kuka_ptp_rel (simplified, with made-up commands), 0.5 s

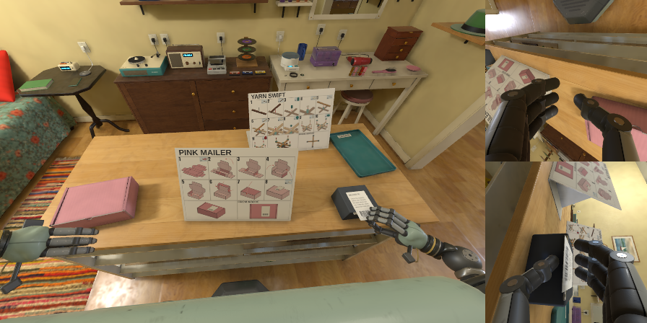R joints -25 73 -44 68 64 62 86, 345 -488 898, 67 73 -14, 10 10 99, 22, tips 0 -19 144, 23 20 146, 0 20 146, -23 19 146. L joints 101 114 -111 118 -66 25 2, 312 421 989, 21 -58 -79, 15 82 -56, 21, tips 0 20 145, 23 -18 146, 0 -18 147, -23 -18 146. Torso joints 804. Base. Head -5 50. Camera 127 -6 1527, 63 -5 -77, -8 -100 0

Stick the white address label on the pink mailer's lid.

R: PTP_REL {A1 0.23, A2 0.00, A3 -0.17, A4 0.15, A5 -0.37, A6 -0.12, A7 -0.35}
R: GRIP(11.2)
R: SET_thumb({thumb_x 0.0, thumb_y 2.2, thumb_z 2.0})
R: SET_index({index_x 0.0, index_y -5.9, index_z 0.3})
R: SET_middle({middle_x 0.0, middle_y -4.9, middle_z 0.8})
R: SET_ring({ring_x 0.0, ring_y -4.7, ring_z 1.2})
L: GRIP(21.0)
